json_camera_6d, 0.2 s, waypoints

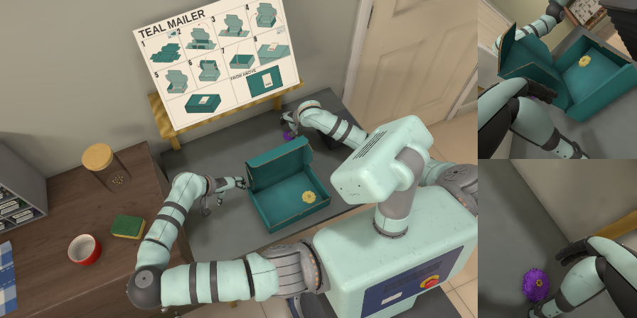R 196 -115 1323, 12 54 84, -54 -67 51, 72, tips 13 -3 105, 18 81 105, 3 82 105. L -23 116 1098, 19 49 85, -82 56 -14, 81, tips 13 10 103, 18 -88 104, 3 -89 106. Base. Camera 1876, -12 -54 -84
{"right": {"position": [0.196, -0.115, 1.323], "rotation": [-0.835, 0.510, -0.206, -0.537, -0.673, 0.509], "gripper": 0.072, "thumb": [0.013, -0.003, 0.105], "index": [0.018, 0.081, 0.105], "middle": [0.003, 0.082, 0.105]}, "left": {"position": [-0.023, 0.116, 1.098], "rotation": [0.543, 0.668, -0.509, -0.818, 0.559, -0.137], "gripper": 0.081, "thumb": [0.013, 0.010, 0.103], "index": [0.018, -0.088, 0.104], "middle": [0.003, -0.089, 0.106]}, "base": [0.000, 0.000, 0.000]}

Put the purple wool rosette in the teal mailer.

{"right": {"position": [0.197, -0.112, 1.331], "rotation": [-0.833, 0.513, -0.208, -0.540, -0.667, 0.513], "gripper": 0.062, "thumb": [0.013, 0.002, 0.105], "index": [0.018, 0.075, 0.105], "middle": [0.003, 0.077, 0.105]}, "left": {"position": [-0.022, 0.115, 1.098], "rotation": [0.543, 0.669, -0.507, -0.817, 0.559, -0.138], "gripper": 0.081, "thumb": [0.013, 0.010, 0.103], "index": [0.018, -0.089, 0.104], "middle": [0.003, -0.089, 0.106]}, "base": [0.000, 0.000, 0.000]}
